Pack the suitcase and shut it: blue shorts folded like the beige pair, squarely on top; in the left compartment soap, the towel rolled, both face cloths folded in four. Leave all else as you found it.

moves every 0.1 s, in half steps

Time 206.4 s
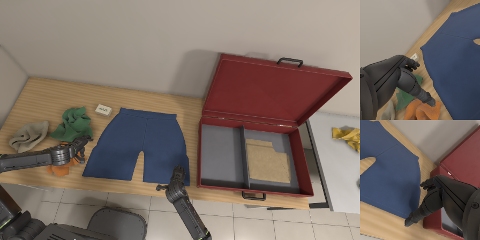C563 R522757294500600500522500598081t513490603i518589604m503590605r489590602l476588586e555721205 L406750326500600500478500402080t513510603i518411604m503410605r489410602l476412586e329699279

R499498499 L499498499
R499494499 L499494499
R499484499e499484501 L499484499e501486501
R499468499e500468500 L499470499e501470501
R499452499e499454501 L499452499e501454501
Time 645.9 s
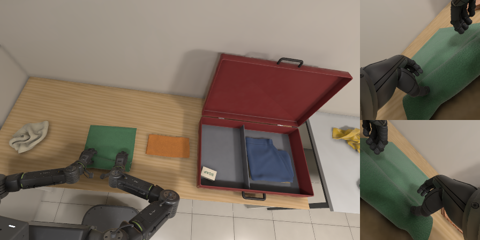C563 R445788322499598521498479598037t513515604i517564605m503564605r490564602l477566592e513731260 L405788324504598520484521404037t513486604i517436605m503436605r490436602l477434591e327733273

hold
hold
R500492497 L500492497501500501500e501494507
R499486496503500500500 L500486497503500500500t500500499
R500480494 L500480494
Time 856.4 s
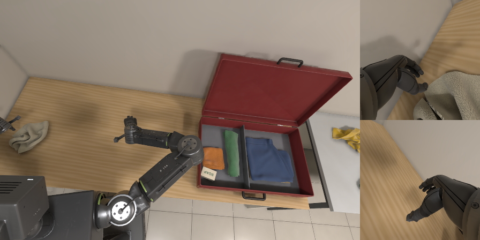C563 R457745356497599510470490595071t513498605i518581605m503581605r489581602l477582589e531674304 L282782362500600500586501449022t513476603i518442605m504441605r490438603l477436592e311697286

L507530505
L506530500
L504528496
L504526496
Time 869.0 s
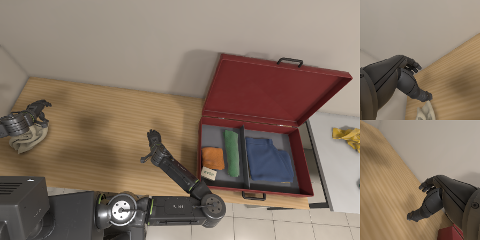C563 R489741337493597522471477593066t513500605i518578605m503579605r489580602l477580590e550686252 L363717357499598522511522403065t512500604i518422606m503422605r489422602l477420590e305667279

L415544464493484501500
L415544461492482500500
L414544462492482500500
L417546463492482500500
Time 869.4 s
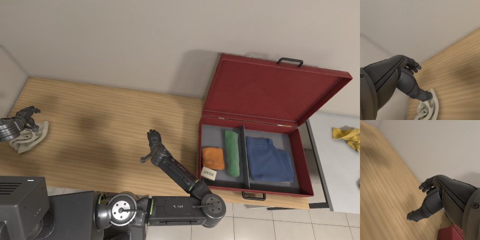C563 R489741337493597522471477593066t513500605i518578605m503579605r489580602l477580590e550686252 L349724351498598518520518404064t512499604i518422606m503422605r489422602l477421590e299671270

L418548464492482500500
L422546466492484500500
L423546467493488498500
L428544469493490498500e486516453
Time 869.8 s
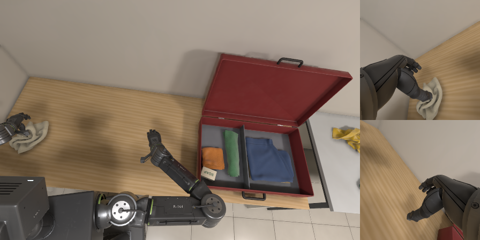C563 R489741337493597522471477593066t513500605i518578605m503579605r489580602l477580590e550686252 L336732346497599513529513405064t512499604i518422606m503422605r489422602l477421590e295675261

L429544470493490498500e486514453
L430544472493490498500e490514460
L432544470493492498500e492514459
L433546472493492498500
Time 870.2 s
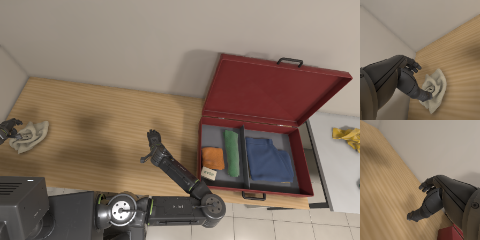C563 R489741337493597522471477593066t513500605i518578605m503579605r489580602l477580590e550686252 L325739341498600509533509406064t512499604i518422606m503422605r489422602l477421590e293678254

L432546470494490497500
L433546472494490497500
L432546470494490497500
L430544472493492498500
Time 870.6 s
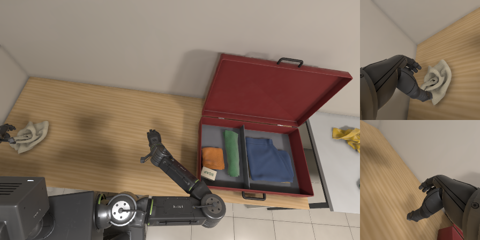C563 R489741336493597522471477593066t513500605i518578605m503579605r489580602l477580590e550687252 L314747337499600505538505408064t512499604i518422606m503422605r489422602l477421590e292680248

L433544472493492498500
L432544473494492500500
L433544472494490500500
L447534478496492498500
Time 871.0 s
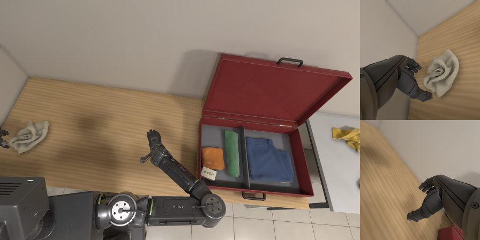C563 R489741337494597522471477593066t513500605i518578605m503579605r489580602l477580590e550687252 L303755333500600501543501409064t512499604i518422606m503422605r489422602l477421590e292682244

L468520486
L488508492
hold
hold
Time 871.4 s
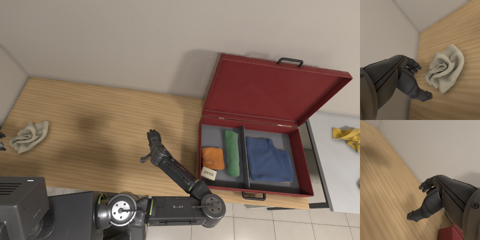C563 R489741337494597522471477593066t513500605i518578605m503579605r489580602l477580590e550687252 L299757331500600500544500410064t512499604i518422606m503422605r489422602l477421590e292682243

hold
L488508516500486500500t500495500i500503499m500504500r500505500l500503501
L476518533500472500500t500494500i500508499m500505500r500506500l500504502
L467526550500462500500t500494500i500504500m500505500
L464528555500458500500t500495500i500506500m500505500r500505500l500506501
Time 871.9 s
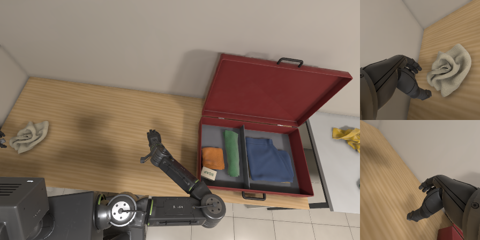C563 R489741336494597522471477593066t513500605i518578605m503579605r489580602l477580590e550687252 L296760335501600500554500416054t512494604i518428605m503427605r489427602l477424591e292682249

L462528556501458501500t500498500i500502500m500501500l500505500
L462528554500456503500t501491500i500507500m500502500l500503500
L462528554500456503500t500499500i500501500m500502500l499497499
L461528555501456501500t501492500i500504500l499498498e532512588
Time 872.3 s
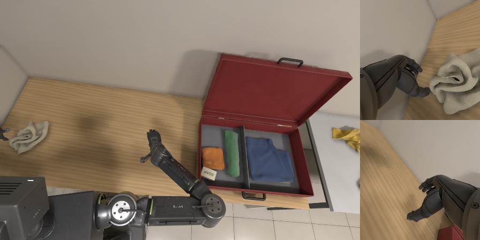C563 R489741337494597522471477593066t513500605i518578605m503579605r489580602l477580590e550687252 L289765344500600500573499431044t513487604i518433605m503429605r489430602l478432593e296684263

L461528555501456501500t500503500i500499500m500502500l499498499
L461528555501456501500t500502500
L462528554501456501500l500499499
L464526552501458501500
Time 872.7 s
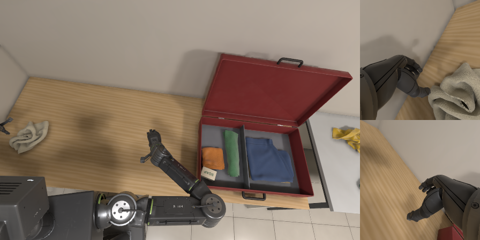C563 R489741337494597522471477593066t513500605i518578605m503579605r489580602l477580590e550686252 L283770354501600500587499451045t513489604i518432605m503431605r489431602l477430592e302687276

L474518537501470501500
hold
hold
hold
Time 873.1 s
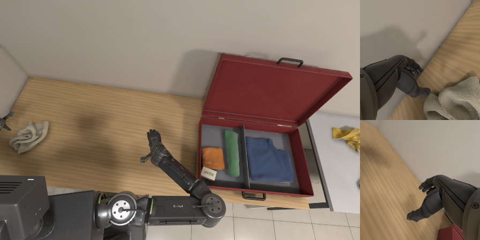C563 R489741337494597522471477593066t513500605i518578605m503579605r489580602l477580590e549686252 L280772359500600500593500463045t513490604i518432605m503431605r489431602l477430592e307691283

hold
hold
hold
L508508500500494497500t500498500i500502500m500502500r500502500l500502500
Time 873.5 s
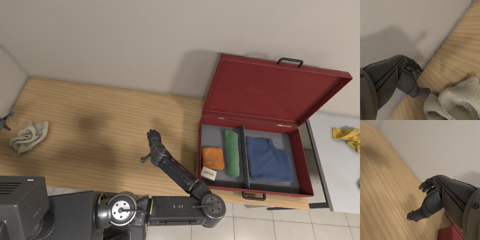C563 R489741337494597522471477593066t513500605i518578605m503579605r489580602l477580590e550686252 L280772359500600500593500463045t513489604i518432605m503431605r489431602l477430592e307691283

L516516499497488494500t500495500i500503500m500501500
L521524499498482491500t500499500i500501500m500502500
L524526500498482491500t500494500i500503500
L525528501498482491500t500501500i500499500
